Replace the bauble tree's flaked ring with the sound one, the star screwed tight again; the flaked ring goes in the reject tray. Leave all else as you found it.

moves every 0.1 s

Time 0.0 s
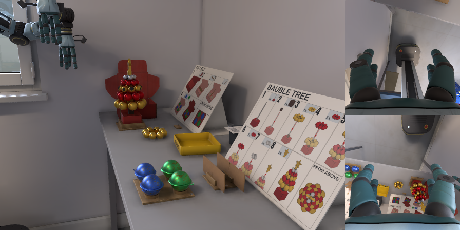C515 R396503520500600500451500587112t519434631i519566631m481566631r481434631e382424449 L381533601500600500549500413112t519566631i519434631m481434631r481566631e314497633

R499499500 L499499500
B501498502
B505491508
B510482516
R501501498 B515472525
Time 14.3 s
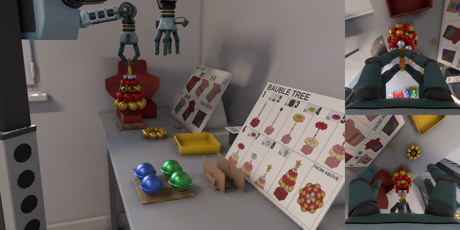C515 R496515572500600500457500410100t519442631i519558631m481558631r481442631e509459496 L453528593500600500598500520005t519510630i519488631m481489631r481511631e377483595

L498498499500445500500t500501500i500499500m500499500r500501500
L498496499500465500500t500503500i500497500m500497500r500503500
L499493499500484501500t500504500i500495500m500496500r500505500e504500497
L499488499500504500500t500506500i500493500m500493500r500507500e504496499
L498486499500520500500t500506500i500496500m500494499r500505500e503494500
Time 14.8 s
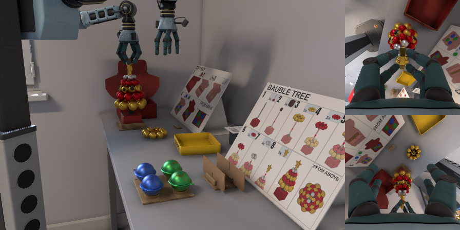C515 R496515572500600500457500410100t519442631i519558631m481558631r481442631e509459496 L453526593500600500578500563016t519515631i519483631m481484631r481516631e377484595

L497488500500541500500t500504500m500497500e501491502
L497492500500558500500t500501500e501490503
L498496500500569500500e500490503
L499498500500573500500e501491502
L499499499500574499500
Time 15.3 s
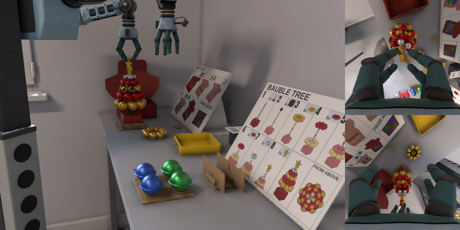C515 R496515572500600500457500410100t519442631i519558631m481558631r481442631e509459496 L453523593499600500599501489021t519519631i519481631m481481631r481519631e377480596

L498499499500575499500
L498499499500575499500
L498499500500575500500
L498499500500575500500
L498499500500575500500
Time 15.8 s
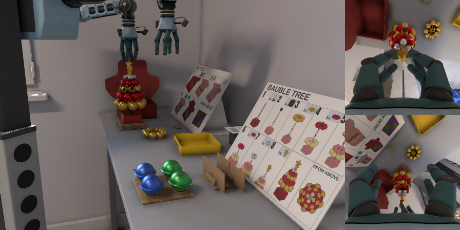C515 R496515572500600500457500410100t519442631i519558631m481558631r481442631e509459496 L453523593500600501536501407021t519519631i519481631m481481631r481519631e377477597

L498499500500575500500
L499500500499574500500
L498504500499568500500
L499508499499559500500t500496500i500505500m500506500r500495500e500502499
L498512499500541499500e500508499
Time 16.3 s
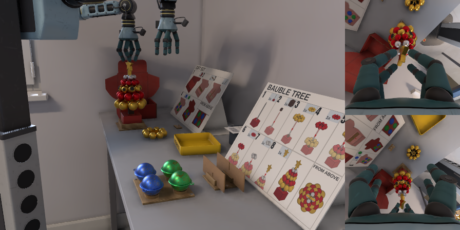C515 R496515572500600500457500410100t519442631i519558631m481558631r481442631e509459496 L453524593500600500439500421020t519518631i519482631m481482631r481518631e376474598

L498513499t500496500m500506500r500495500e500507499
L498509500500495500500t500496500i500505500m500505500r500495500e499505499
L498505500500472500500t500496500m500501500r500495500e502505498
L498501499500451500500t500496498i500507497m500509496r500492497
L498500499500437500500t500486493i500521489m500525487r500478488
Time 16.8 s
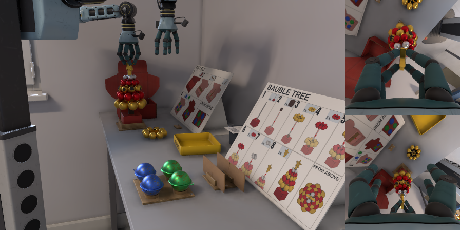C515 R496515572500600500457500410100t519442631i519558631m481558631r481442631e509459496 L453528593500600500445500416009t519513631i519488631m481487632r481511631e376477597

L499500499500429500500t500479488i500533478m500536476r500468478
L499499499500426500500i500531480m500534478r500470480
L498499499500426500500t500481490r500470480
L498499499500426500500t500480489i500531479m500535477r500469479
L498499499501426500500m500535476e502508497
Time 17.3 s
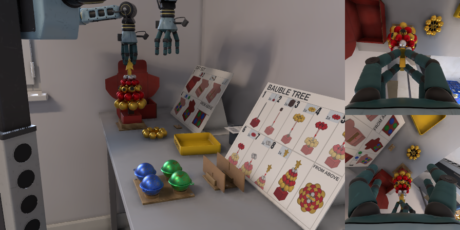C515 R496515572500600500457500410100t519442631i519558631m481558631r481442631e509459496 L453528593500600500545500411005t519511629i519490630m481488631r481510630e376479597

L498499499501425500500
L498499499500425500500
L499499499500425500500i500532479r500468478
L498499499500426500500
L498499499500427500500t500484493i500525486m500528484r500475485e503510495
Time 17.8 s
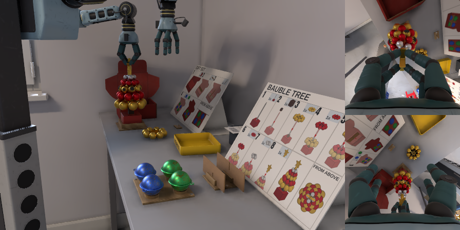C515 R496515572500600500457500410100t519442631i519558631m481558631r481442631e509459496 L453528593500600500600500499005t519511629i519490630m481488631r481510630e377483596

L498499499500435500500t500495498i500509496m500510496r500491496
L498499499500445500500t500501500i500499500m500499500r500501500
L499499499500465500500t500503500i500497500m500497500r500503500
L499499499500482500500t500503500i500496500m500496500r500504500
hold
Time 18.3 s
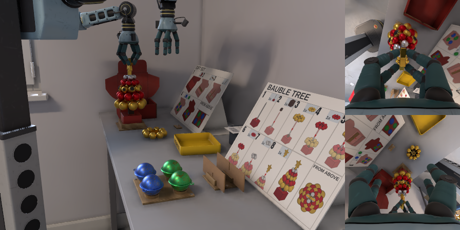C515 R496515572500600500457500410100t519442631i519558631m481558631r481442631e509459496 L453528593500600500577500564012t519515630i519487630m481485631r481513630e377485594

Lr500502500
L498500500
hold
Lt500501500i500498500m500498500r500503500
Lt500502501i500497501
L498500500t500502501i500497501m500498500
Lt500502501r500502501
Li500498500
hold
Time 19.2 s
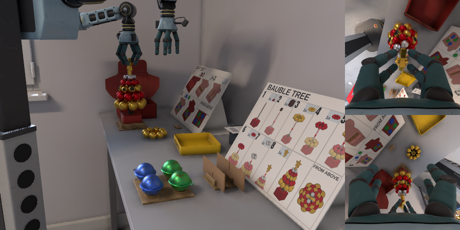C515 R496515572500600500457500410100t519442631i519558631m481558631r481442631e509459496 L453528593500600500576500565021t519518631i519481631m481481631r481519631e377486594

Li500499500
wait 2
L498497499
L498493499500502500500
L498489499500510500500
L498486500500521500500
L498488500500540500500
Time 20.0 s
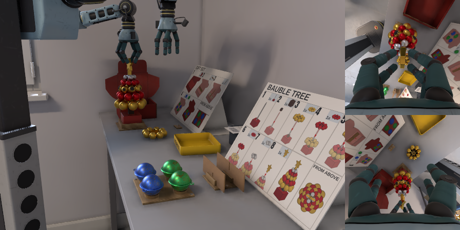C515 R496515572500600500457500410100t519442631i519558631m481558631r481442631e509459496 L453525593500600500582500557021t519518631i519481631m481481631r481519631e377484595

L499492500500557500500
L499496499500569500500
L498498499500574500500e500493502
L498499499500575499500
L498499500500575499500
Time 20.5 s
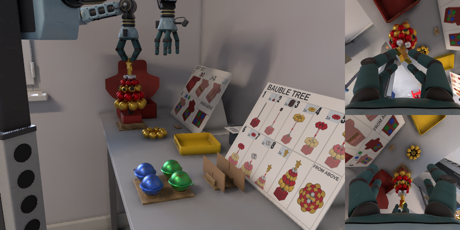C515 R496515572500600500457500410100t519442631i519558631m481558631r481442631e509459496 L453523593499600500595501468021t519519631i519481631m481481631r481519632e377480596

L499499500500575499500
L498499499500575500500
L499499500500575500500
L498500499500575500500
L498499500499575499500
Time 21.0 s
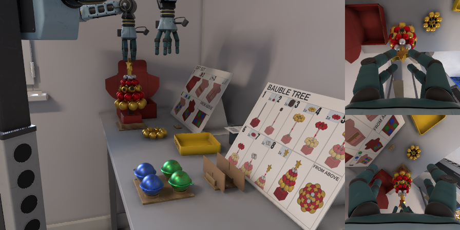C515 R496515572500600500457500410100t519442631i519558631m481558631r481442631e509459496 L453523593499600501515501401021t519519631i519481631m481481631r481519632e377476597

L498500500499574499500
L498504500500568500500e499499500
L498509500500559500500t500495500i500505500m500505500r500494500e501502499
L499512499500541500500e501505498
L499512499t500495500m500505500r500494499
